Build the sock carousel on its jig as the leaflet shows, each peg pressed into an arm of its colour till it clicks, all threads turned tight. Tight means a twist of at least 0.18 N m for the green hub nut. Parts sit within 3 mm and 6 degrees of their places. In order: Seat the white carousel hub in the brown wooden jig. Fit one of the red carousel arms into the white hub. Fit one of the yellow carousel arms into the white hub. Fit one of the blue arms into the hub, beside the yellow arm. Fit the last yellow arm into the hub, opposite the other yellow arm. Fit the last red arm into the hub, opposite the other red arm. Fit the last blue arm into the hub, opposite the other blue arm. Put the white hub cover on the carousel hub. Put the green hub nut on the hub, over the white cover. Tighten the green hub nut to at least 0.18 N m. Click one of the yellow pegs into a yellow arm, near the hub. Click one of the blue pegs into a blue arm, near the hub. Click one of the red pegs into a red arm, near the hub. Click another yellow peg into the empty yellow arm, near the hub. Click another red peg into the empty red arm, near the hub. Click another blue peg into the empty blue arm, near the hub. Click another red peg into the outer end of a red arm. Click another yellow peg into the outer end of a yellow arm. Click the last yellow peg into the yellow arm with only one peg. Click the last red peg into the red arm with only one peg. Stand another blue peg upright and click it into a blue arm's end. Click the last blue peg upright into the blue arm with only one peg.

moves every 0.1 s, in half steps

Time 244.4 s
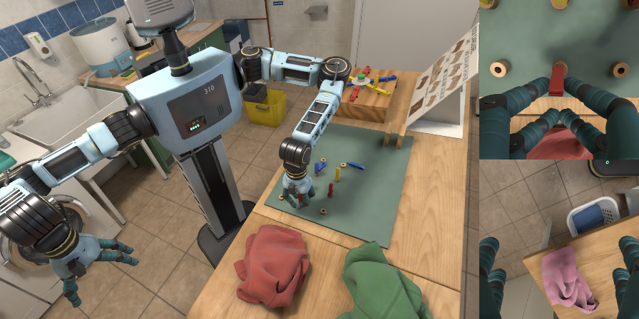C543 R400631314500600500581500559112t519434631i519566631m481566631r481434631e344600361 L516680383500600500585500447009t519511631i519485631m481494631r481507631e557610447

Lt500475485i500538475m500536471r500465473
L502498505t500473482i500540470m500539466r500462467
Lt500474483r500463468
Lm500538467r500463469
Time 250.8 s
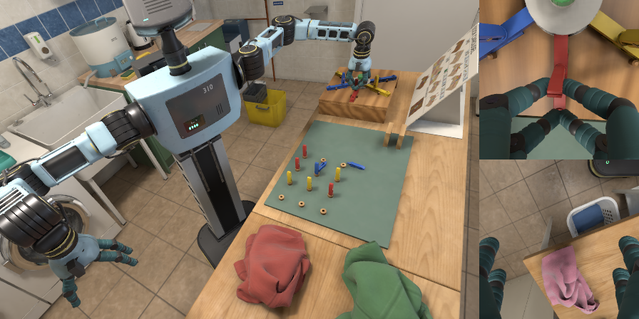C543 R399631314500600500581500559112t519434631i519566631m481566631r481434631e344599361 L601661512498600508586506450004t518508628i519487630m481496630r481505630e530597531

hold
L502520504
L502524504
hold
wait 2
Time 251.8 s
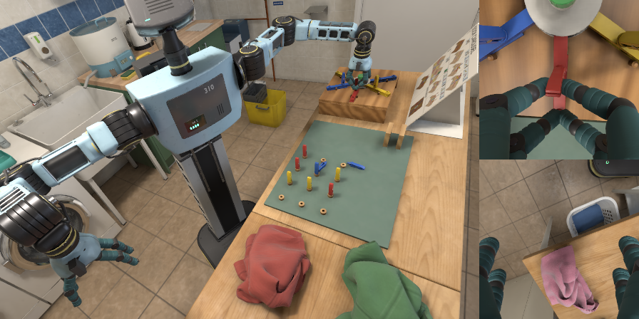C543 R400631314500600500581500559112t519434631i519566631m481566631r481434631e344600361 L601661512498600508586506450005t518507628i519486631m481496630r481505630e530598531

hold
L498494501
hold
hold
hold
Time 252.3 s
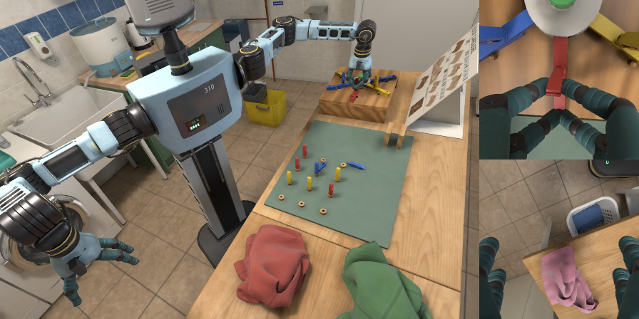C543 R400631314500600500581500559112t519434631i519566631m481566631r481434631e344599361 L601660512497600507586506450005t518507628i519486631m481496630r481505630e530598531

L498502501t500481490i500533479m500531477r500470478
L498504501t500493497i500512495m500512494r500489494
Lt500501500i500499500m500499500r500501500
L498502501t500503500i500497500m500497500r500503500
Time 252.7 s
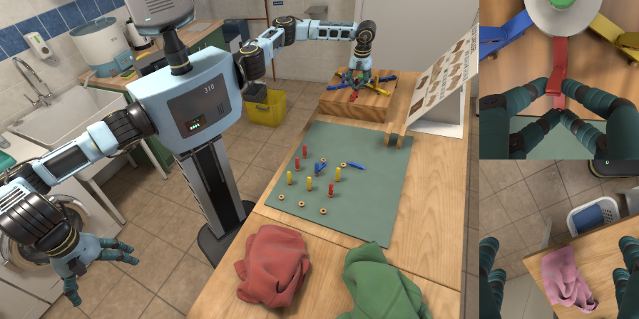C543 R400631314500600500581500559112t519434631i519566631m481566631r481434631e344599361 L601661512497600507586506450007t518508628i519485631m481495631r481507630e530598531

Lt500505500i500496500m500495500r500504500
L498496501t500509501i500495500m500489500r500509500
L498476501t500508502m500489500
L498454501t500504502i500501500r500507501
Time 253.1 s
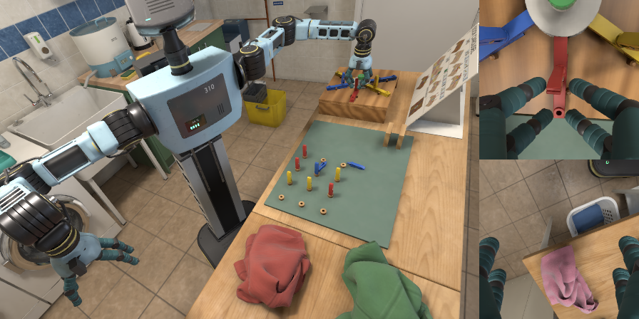C543 R400631314500600500581500559112t519434631i519566631m481566631r481434631e344599361 L601660512497600507586506450021t518517629i519480631m481486631r481514630e530597531

L494434496i500502500m500496500
L489428485t500500501e495494502
L474450462e492502506
L456478437r500501500
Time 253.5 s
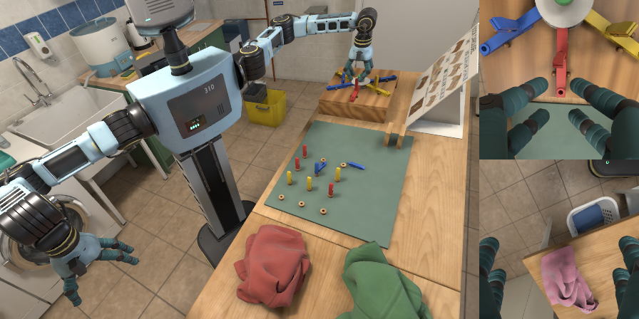C543 R400631314500600500581500559112t519434631i519566631m481566631r481434631e344600361 L599649508498600507586505450020t518518631i519482631m481482631r481518631e529596532

L435504407498500501500
L420516383
L411522369496500500500e497508503
L407524364e507508497
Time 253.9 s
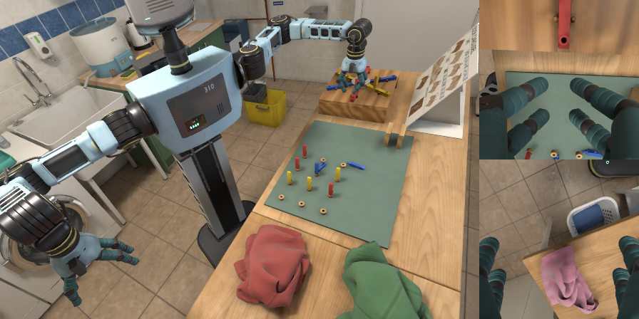C543 R400631314500600500581500559112t519434631i519566631m481566631r481434631e344599361 L586651489499600507586504450020t518518631i519482631m481482631r481518631e527596533

L406526363e522508490
L406526363495500502500e535504480
L406524363e550502470
L406524363494502501500e560502459
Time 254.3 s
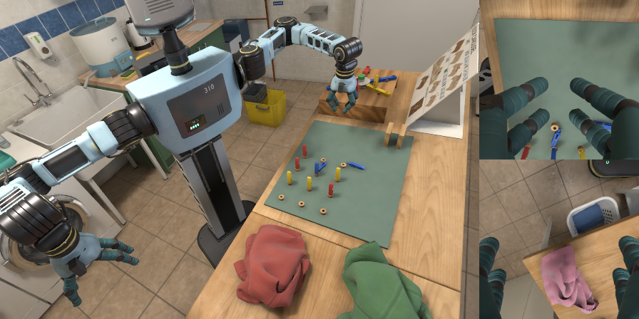C543 R400631314500600500581500559112t519434631i519566631m481566631r481434631e344599361 L570655465499600505586504450020t518518631i519482631m481482631r481519631e532598530

L406524363e573502444
L406526363
L404526363495500502500
L404526363494500501500
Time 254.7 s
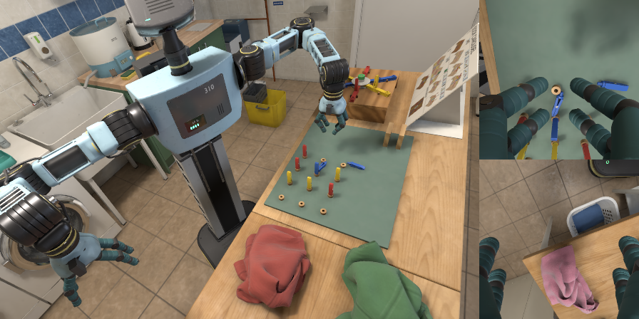C543 R400631314500600500581500559112t519434631i519566631m481566631r481434631e344599361 L555660442500600504586502449020t518518631i519482631m481482631r481519631e546598518

L404524363
L405524365
L405524365494500501500e564510341
L406524367
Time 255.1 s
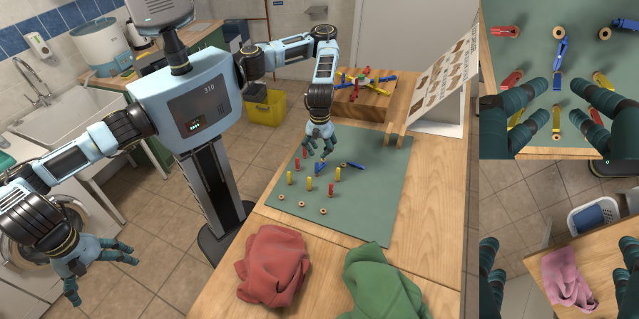C543 R400631314500600500581500559112t519434631i519566631m481566631r481434631e344599361 L539664419500600502586501449020t518518631i519482631m481482631r481519631e559600494

L414524374
L423526390496502500500
L445534424
L467538456
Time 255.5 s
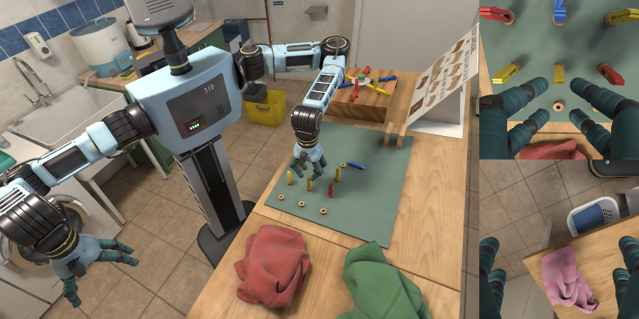C543 R400631314500600500581500559112t519434631i519566631m481566631r481434631e344599361 L528669401500600501586500448020t518518631i519482631m481482631r481519631e563603469

L484530483
hold
L498506501
hold
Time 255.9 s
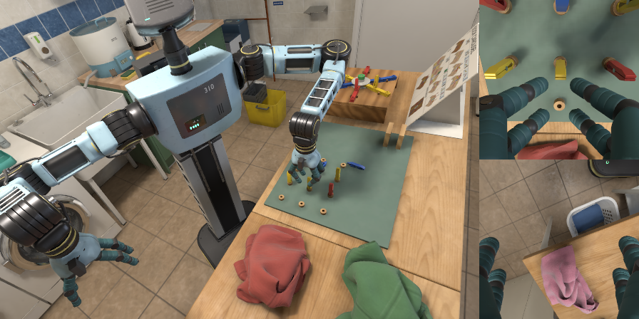C543 R400631314500600500581500559112t519434631i519566631m481566631r481434631e344599361 L526672400500600500586500448020t518518631i519482631m481482631r481519631e562604466

hold
hold
L501516502
L503532503498502501500t500495500i500505500m500504500r500495500
L503544503
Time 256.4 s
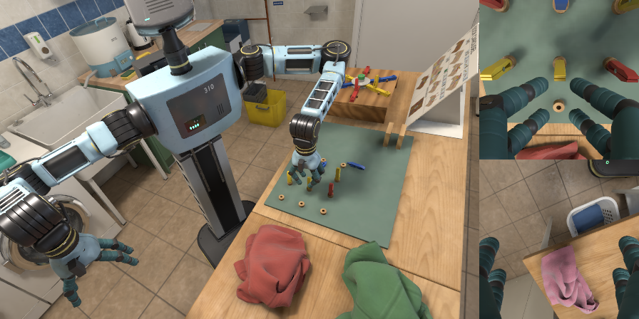C543 R400631314500600500581500559112t519434631i519566631m481566631r481434631e344599361 L526674399500600500585500448018t518517631i519483631m481483631r481518631e562605466

L502546504t500495500i500505500m500504500r500495500
L501532502t500495500i500505500m500504500r500495500
Lt500495500i500505500m500504500r500495500
L499504503t500501500i500500499m500504500r500495500
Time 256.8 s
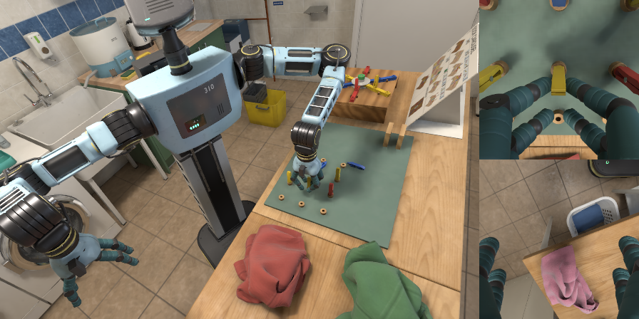C543 R400631314500600500581500559112t519434631i519566631m481566631r481434631e344599361 L527680399500600500585500447009t518512631i519487632m481488631r481511631e562608465

Lm500504501r500495500
Li500500499m500504500r500495500
Lm500505500r500495500
Lt500498500i500501500m500502500r500499500
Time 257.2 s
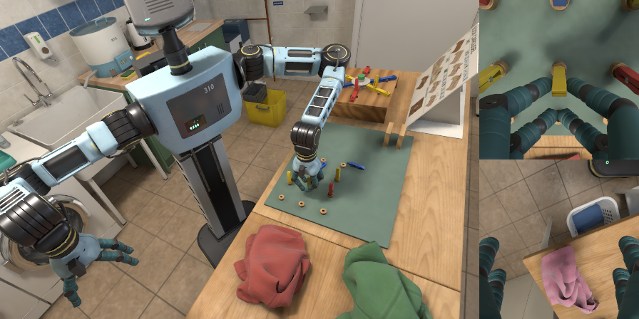C543 R400631314500600500581500559112t519434631i519566631m481566631r481434631e344599361 L527680399500600500585500447011t518513631i519486631m481492631r481506631e562608465

Lt500487495i500518493m500517491r500483491
Lt500476487i500533480m500532477r500468477
Lt500471481i500541469m500539466r500461465
L502498504t500473482m500538467r500462466
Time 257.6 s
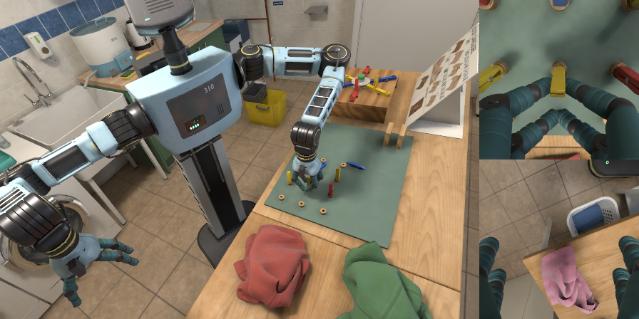C543 R400631314500600500581500559112t519434631i519566631m481566631r481434631e344599361 L527680400500600500585500447005t518510630i519488630m481495630r481504630e562608466

Lt501474483m500538468r500462467
hold
Lt500474484
hold
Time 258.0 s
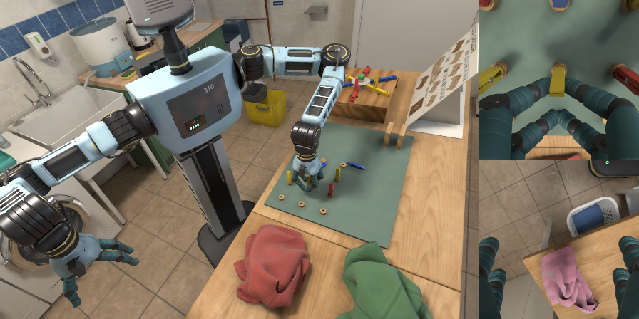C543 R400631314500600500581500559112t519434631i519566631m481566631r481434631e344599361 L527680400500600500585500447005t519509629i519488630m481495630r481504630e562608466

hold
L502478504e502484499
L503452507
L515420524500494500500
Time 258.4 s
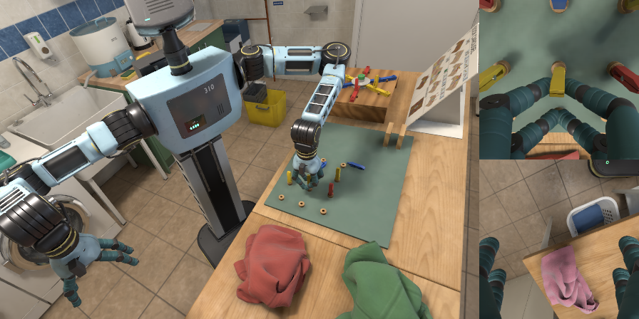C543 R400631314500600500581500559112t519434631i519566631m481566631r481434631e344599361 L527677400500600500585500447005t518509629i519488630m481495630r481504630e562606466

L529402544500490500500
L545398570502484499500
L559410590502480499500
L571432613502476499500
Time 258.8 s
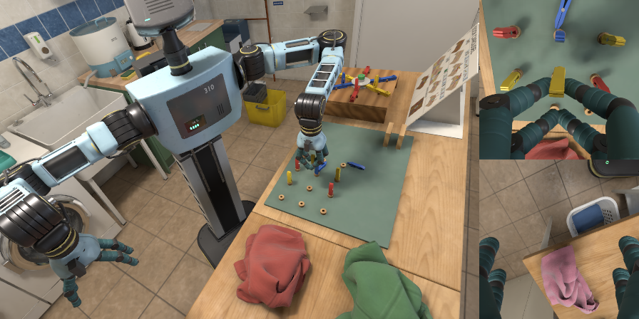C543 R400631314500600500581500559112t519434631i519566631m481566631r481434631e344600361 L533661409500600499589499454005t518509629i519488630m481495630r481504630e562600481

L581454628503472501500
L586468639503470501500
L586474643503468501500
L585474646502468499500i500541468
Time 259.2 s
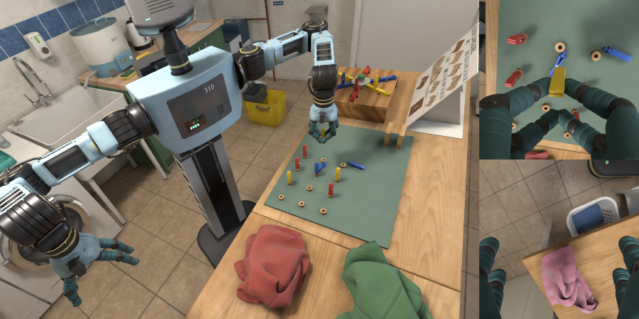C543 R400631314500600500581500559112t519434631i519566631m481566631r481434631e344599361 L548654431500600499595500470005t518509629i519488630m481495630r481504630e553598508

L585476648502468499500e398504624
L584474649502468499500e393510602
L582476650502468499500e398514580
L580474650503468501500
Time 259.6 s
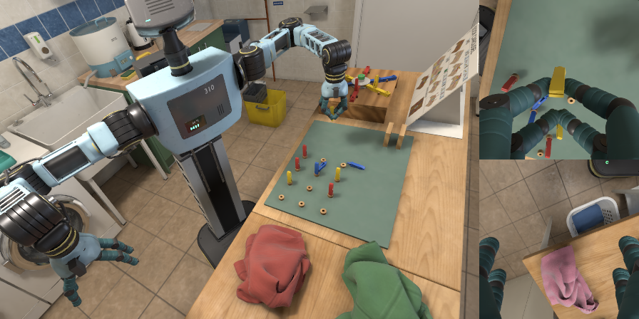C543 R400631314500600500581500559112t519434631i519566631m481566631r481434631e344600361 L562649456500600498599500488005t518509629i519488630m481495630r481504630e535599528

L578476651503468501500
L576476652504468498500e431500536
L574476653504468498500e443504528
L573474654504468498500e456500520
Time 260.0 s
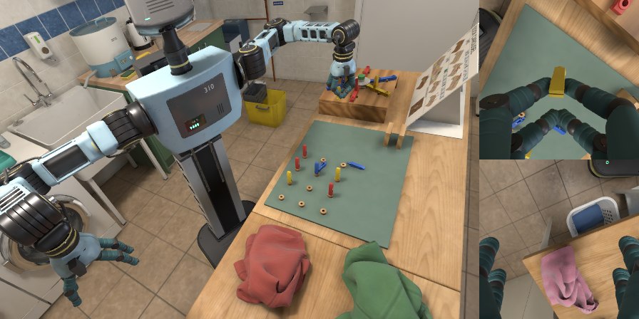C543 R400631314500600500581500559112t519434631i519566631m481566631r481434631e344599361 L574646478500600499600500505005t518509629i519488630m481495630r481504630e522599535

L571474655502468499500t501475485i500541467e472500511
L569472655502468499500e487492506
L569474655502468499500e498486501
Re502498499 L565476657504468498500e509470496
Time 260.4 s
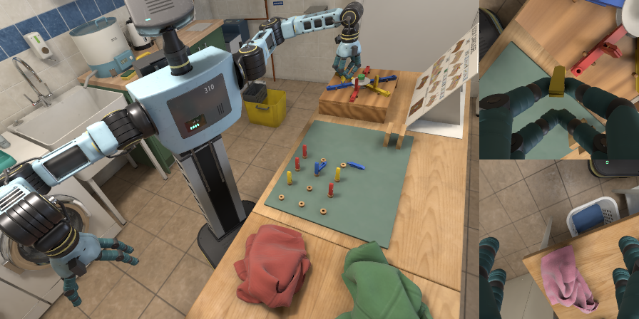C543 R400631314500600500581500559112t519434631i519566631m481566631r481434631e344600361 L588641507499600498597501525005t519509630i519488630m481495630r481504630e519599536

L565478655504470498500
L558494645504472498500
L550518629504474498500
L544554614504476498500
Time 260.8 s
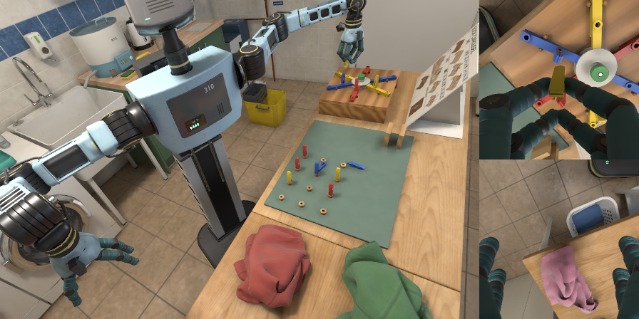C543 R400631314500600500581500559112t519434631i519566631m481566631r481434631e344599361 L598640531499600498591502541005t519509630i519488630m481495630r481504630e523595534

L537582600505480498500
L526586572505486498500
L514572544e516520493
L506544522504496498500e507516497
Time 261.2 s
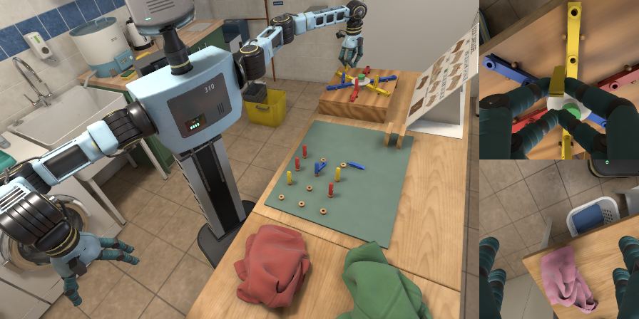C543 R400631314500600500581500559112t519434631i519566631m481566631r481434631e344599361 L604653544499600499587501549005t519509630i519488630m481495630r481504630e529597532

hold
hold
hold
hold
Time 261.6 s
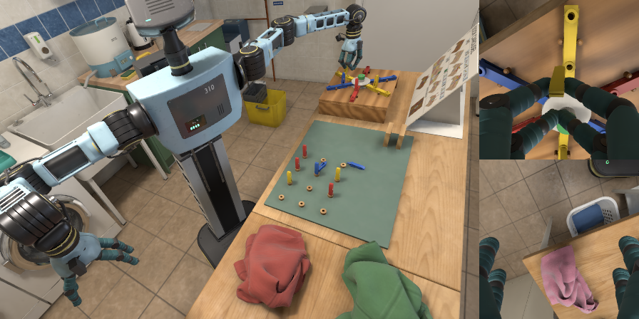C543 R400631314500600500581500559112t519434631i519566631m481566631r481434631e344600361 L604656545500600500587500550005t519509630i519488630m481495630r481504630e529598531

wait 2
L497500499
hold
Lt499475486i501541466
hold
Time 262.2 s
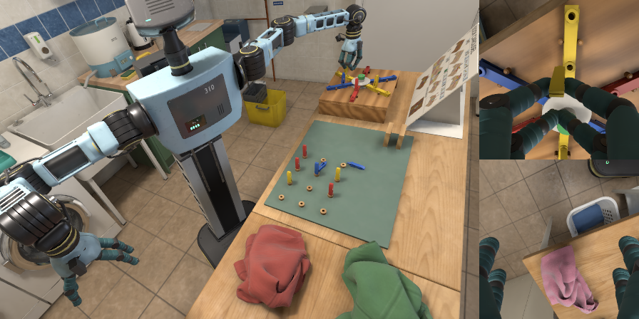C543 R400631314500600500581500559112t519434631i519566631m481566631r481434631e344600361 L604656545500600500587500550005t519510630i519488630m481495630r481504630e529598532

hold
L506500504496500502500
L512502508495502504500
L518506510494504507500
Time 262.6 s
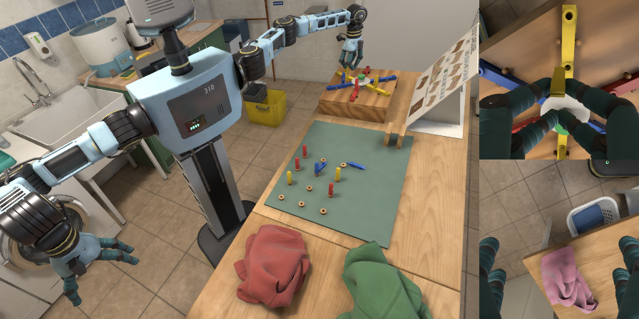C543 R400631314500600500581500559112t519434631i519566631m481566631r481434631e344600361 L605656546498600498587503550005t518510630i519489630m481495630r481504630e531598530

L517506508494504507500
L511506506
L506504504
L501504502
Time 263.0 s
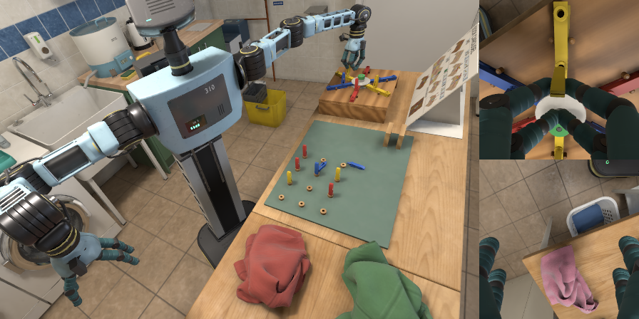C543 R400631314500600500581500559112t519434631i519566631m481566631r481434631e344600361 L607657547495600496587506548005t518510630i519489630m481495630r481504630e537599526

L498504501
L498508501500500500500
L498512501
L500516500
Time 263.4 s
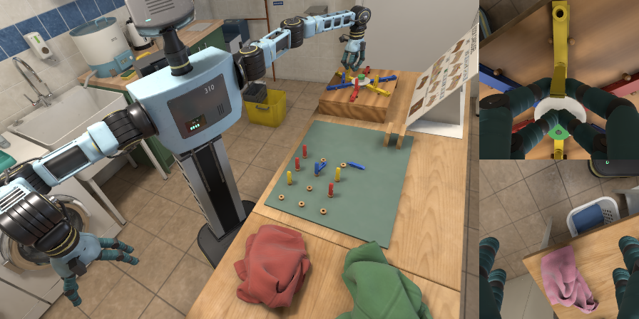C543 R400631314500600500581500559112t519434631i519566631m481566631r481434631e344600361 L607659547495600496587506548005t518510630i519489630m481495630r481504630e537599526

L498520501
L498522501
L498524501
L499522503
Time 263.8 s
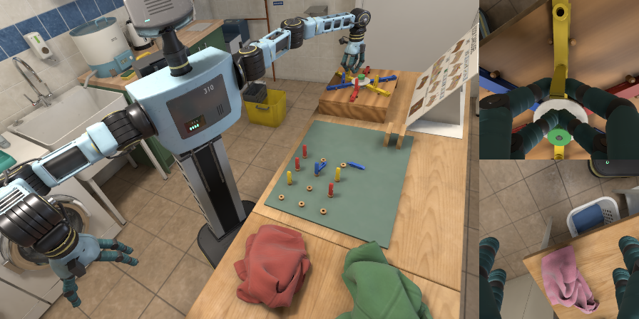C543 R399631314500600500581500559112t519434631i519566631m481566631r481434631e344600361 L607661547495600497588506548005t518510630i519489630m481495630r481504630e538600525

L501516502t501473482i500539470
hold
hold
hold
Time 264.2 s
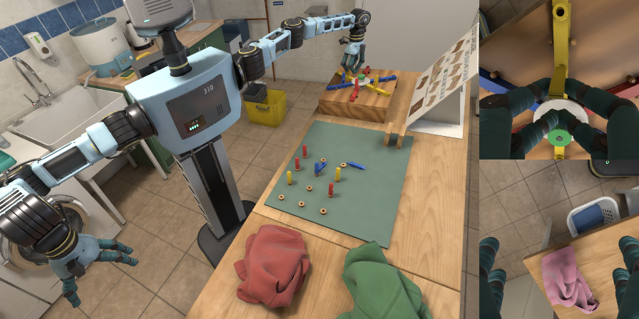C543 R399631314500600500581500559112t519434631i519566631m481566631r481434631e344600361 L607661547495600497588506548004t519509629i519489630m481495630r481504630e538600525

L501506502
L502500504
L500496504
L499492503
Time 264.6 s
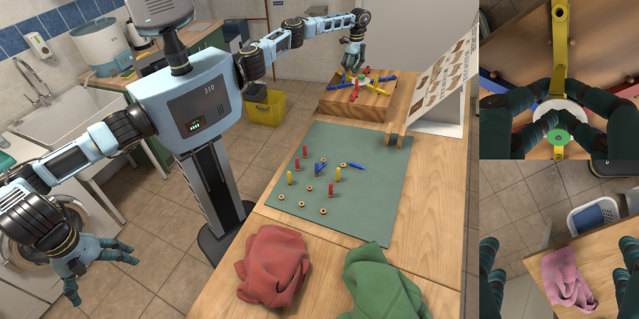C543 R400631314500600500581500559112t519434631i519566631m481566631r481434631e344600361 L607661547495600496588506548005t519509629i519488630m481495630r481504630e538600525

L498492501
hold
hold
hold
hold
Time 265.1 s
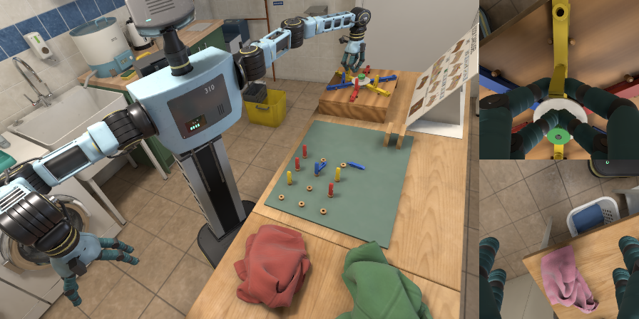C543 R400631314500600500581500559112t519434631i519566631m481566631r481434631e344600361 L607660547495600496587506548005t519509629i519488630m481495630r481504630e537599526

L498502501t500480489i500532480m500531478r500469477
L498504501t500493497i500512495m500512494r500488494
Lt500501500i500499500m500499500r500501500
Lt500503500i500497500m500497500r500503500
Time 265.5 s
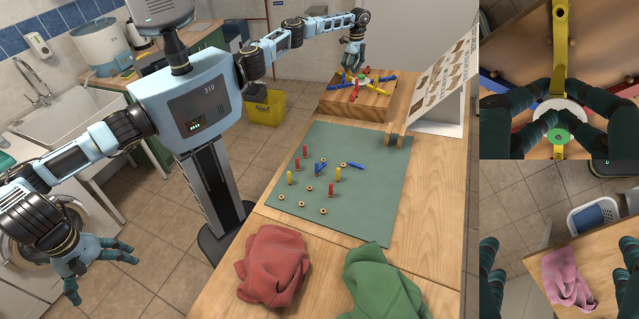C543 R400631314500600500581500559112t519434631i519566631m481566631r481434631e344600361 L607661547495600496587506548009t519511629i519486631m481493631r481506631e537599526

Lt500504500i500495500m500495500r500505500
L498496501t500507501i500494500m500491500r500511500
L498476501t500507501m500491500
L497452499t500503501i500499500r500508500
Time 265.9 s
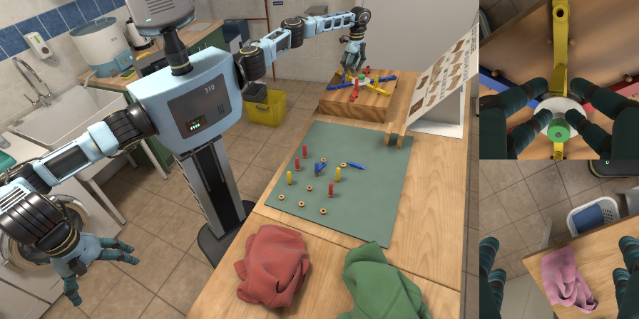C543 R400631314500600500581500559112t519434631i519566631m481566631r481434631e344600361 L607659547495600496587506548021t519519630i519481631m481484631r481515631e537599526

L494430492500502500500
L491424480500504500500m500498501
L479442450500510500500t500500501e462494526
L464466417499516498500
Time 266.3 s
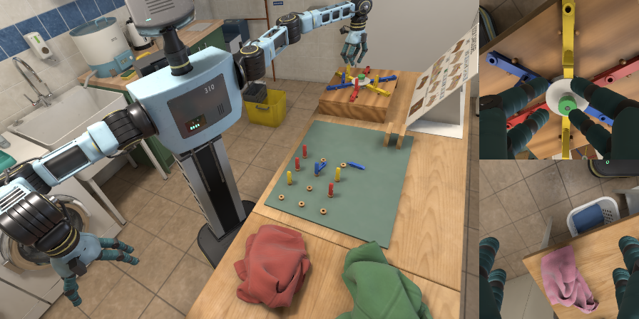C543 R400631314500600500581500559112t519434631i519566631m481566631r481434631e344600361 L605648542495600497589506545020t519518631i519482631m481482631r481518631e534596528

L450486382499522498500
L439496358497528499500
L434500346497530499500e448506526
L431504340497530499500e466510518
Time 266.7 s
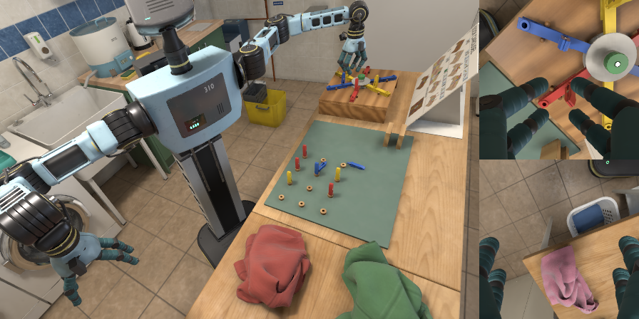C543 R400631314500600500581500559112t519434631i519566631m481566631r481434631e344599361 L597647522497600498594504533020t519519631i519482631m481481631r481518631e524596534

L431512340497530499500e483510510
L434518341496530500500e499506503
L432524342496530502500e514504496
L432526342496530502500e528504489
